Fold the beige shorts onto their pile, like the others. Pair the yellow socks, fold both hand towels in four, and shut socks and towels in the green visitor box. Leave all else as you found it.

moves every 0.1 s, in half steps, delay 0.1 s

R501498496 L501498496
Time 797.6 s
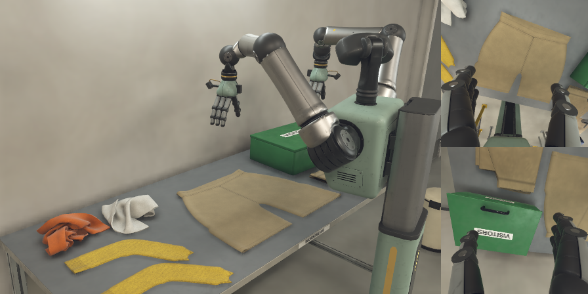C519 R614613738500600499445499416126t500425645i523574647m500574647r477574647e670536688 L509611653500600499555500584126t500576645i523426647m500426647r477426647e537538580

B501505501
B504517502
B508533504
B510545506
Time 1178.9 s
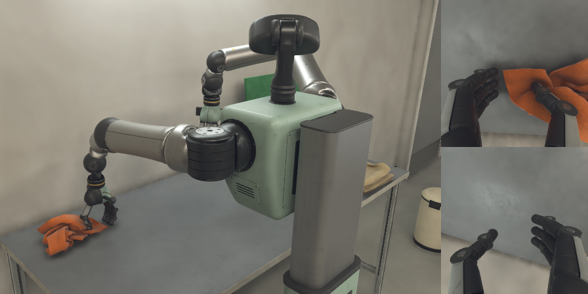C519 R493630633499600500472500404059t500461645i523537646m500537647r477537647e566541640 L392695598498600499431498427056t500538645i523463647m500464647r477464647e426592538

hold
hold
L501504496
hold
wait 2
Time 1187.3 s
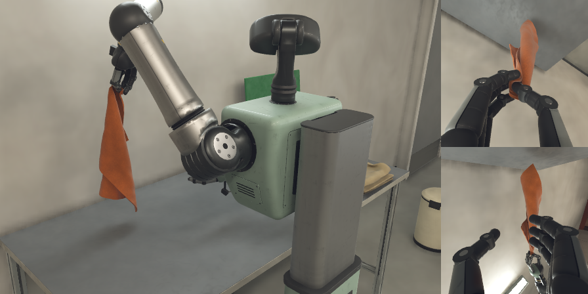C519 R477651618400500506494500400051t500465645i523533647m500534647r477534647e603610646 L418573602474593526464516408001t500504642i523500643m500486648r477498644e448516509

hold
hold
R498498496
R496498493
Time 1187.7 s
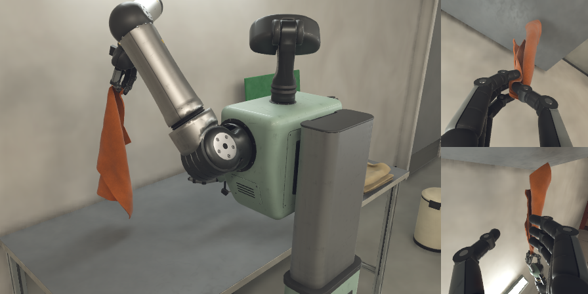C519 R477651618400500506494500400051t500465645i523533647m500533647r477533647e602610646 L418573602474593526463516408001t500504642i523500643m500486648r477498644e448516509

R496498493
hold
hold
hold
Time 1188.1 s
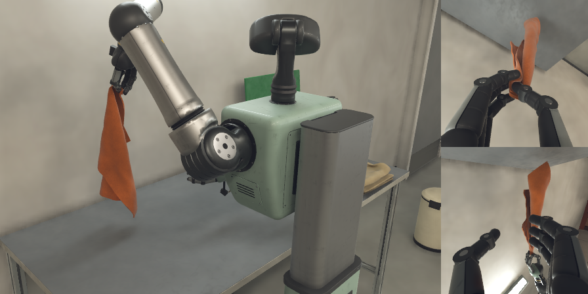C519 R476651618400500506494500400051t500465645i523533647m500533647r477533647e602610646 L418573602474593526463516408001t500504642i523500643m500486648r477498644e448516509

B500498500
B500493500
R501498499 B500485501
B500477501
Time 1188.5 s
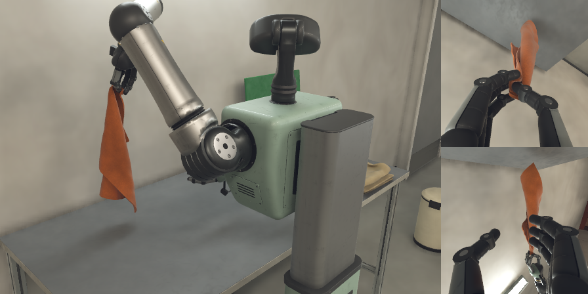C519 R477651619400500506494500400051t500465645i523533647m500533647r477533647e604610648 L418573603474593527463516408001t500504642i523500643m500486648r477498644e450516511

B500468500
B501461500
B501454501
B501448501
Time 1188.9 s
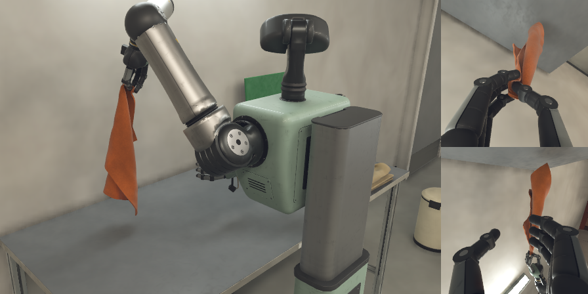C519 R487651629400500506494500400051t500465645i523533647m500533647r477533647e615610660 L429573613474593526464516408001t500504642i523500643m500486648r477498644e461516523

B500444501
B501440501
B501437502
B501434502
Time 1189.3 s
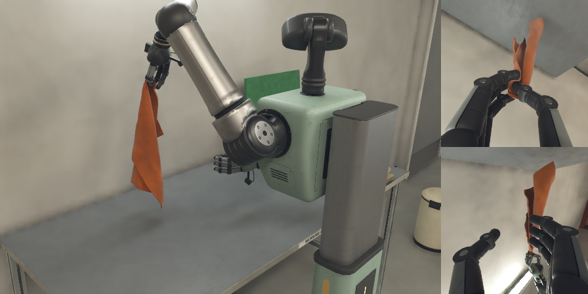C519 R505651647400500505495500400051t500465645i523533647m500533647r477533647e633610679 L446573631474593526464516408001t500504642i523500643m500486648r477498644e480516541

B501433501
B501432501
B501434501
B501436501
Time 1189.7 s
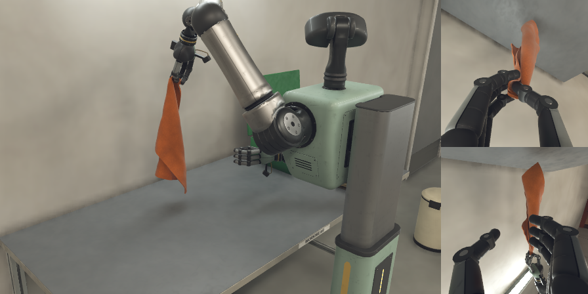C519 R525651667400500505495500400051t500465645i523533647m500533647r477533647e653610699 L466573651473593526464516408001t500504642i523500643m500486648r477498644e500516561

B501439501
B500443501
B500449501
B500455501
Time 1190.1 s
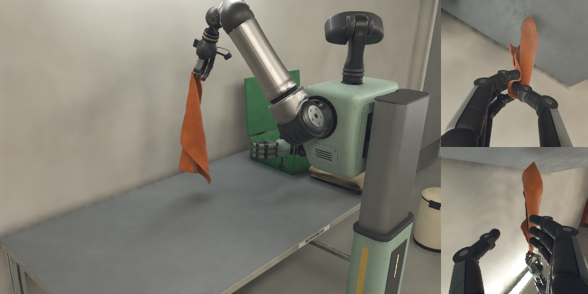C519 R543651686400500505495500400051t500465645i523533647m500533647r477533647e670610717 L484573670473593526465515408001t500504642i523500643m500486648r477498644e517516578

B501462501
B501469501
B500477501
B500485500
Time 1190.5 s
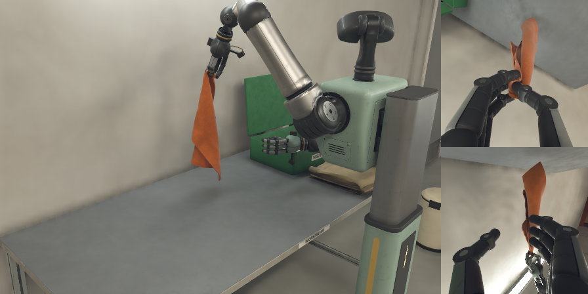C519 R553651696400500504496500400051t500465645i523533647m500533647r477533647e678610727 L495573680473593526465515408001t500504642i523500643m500486648r477498644e527516588

hold
hold
hold
hold
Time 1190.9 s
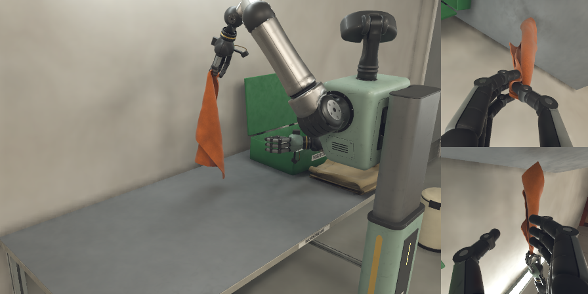C519 R555651698400500504496500400051t500465645i523533647m500533647r477533647e680610729 L496573682473593526465516408001t500504642i523500643m500486648r477498644e528516589

hold
hold
R501498499 L503498497
hold
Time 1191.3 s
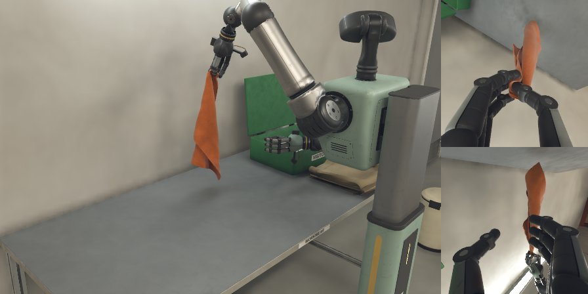C519 R555651698400500504496500400051t500465645i523533647m500533647r477533647e680610729 L497573682473593526465516408001t500504642i523500643m500486648r477498644e528516589

hold
hold
hold
hold
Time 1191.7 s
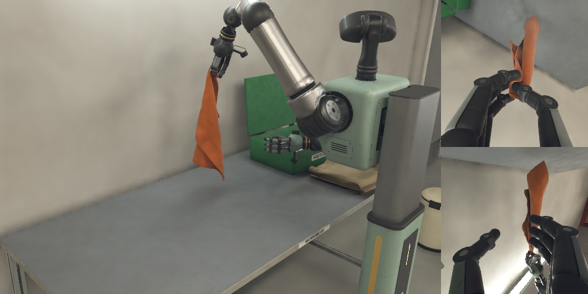C519 R554651698400500504496500400051t500465645i523533647m500533647r477533647e680610729 L496573681473593526465516408001t500504642i523500643m500486648r477498644e528516589

L500498497
hold
hold
hold
